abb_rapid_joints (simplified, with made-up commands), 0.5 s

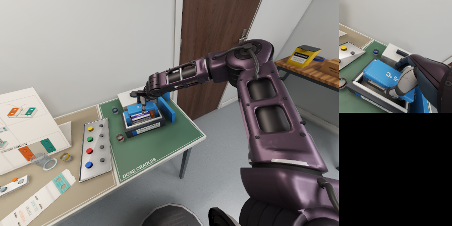R joints 110 25 -124 96 70 -34 85, 574 -2 149, -4 29 -96, 99 14 0, 48, tips 13 7 104, 20 68 105, 5 68 105, -8 35 48, -18 35 43. Torso joints 628. Base. Camera 129 -22 550, 66 -18 -73, -26 -96 0
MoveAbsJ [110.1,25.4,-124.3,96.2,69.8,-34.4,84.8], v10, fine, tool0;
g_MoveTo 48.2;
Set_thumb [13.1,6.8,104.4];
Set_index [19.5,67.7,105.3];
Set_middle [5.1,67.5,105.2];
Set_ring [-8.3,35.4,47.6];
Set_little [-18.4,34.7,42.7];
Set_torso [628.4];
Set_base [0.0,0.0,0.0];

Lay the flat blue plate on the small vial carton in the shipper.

MoveAbsJ [106.7,22.7,-123.7,88.2,74.3,-32.1,77.7], v80, fine, tool0;
g_MoveTo 33.3;
Set_thumb [13.8,22.5,102.8];
Set_index [18.9,60.2,104.6];
Set_middle [5.0,58.9,103.3];
Set_ring [-8.4,34.7,48.3];
Set_little [-18.1,34.8,42.5];
Set_base [0.0,0.1,0.0];
